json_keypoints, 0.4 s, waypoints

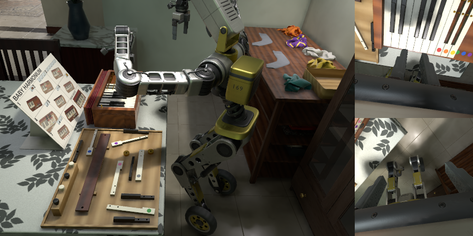R 370 -163 334, 0 0 -100, 0 -100 0, 110. L 431 243 226, 1 0 -100, 50 -87 1, 24. Base. Camera -300 1083 824, 37 -71 -60, -86 -50 6
{"right": {"points": [369.8, -162.6, 453.9, 369.7, -97.5, 333.9, 369.6, -227.5, 333.8]}, "left": {"points": [429.9, 243.6, 346.2, 441.9, 224.1, 226.4, 420.0, 262.5, 226.1]}, "base": [0.0, 0.0, 0.000]}

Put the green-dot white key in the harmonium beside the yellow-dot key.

{"right": {"points": [369.7, -162.6, 453.9, 369.7, -97.5, 334.0, 369.6, -227.5, 333.9]}, "left": {"points": [342.0, 362.3, 348.8, 352.6, 342.4, 228.9, 331.5, 381.3, 228.7]}}
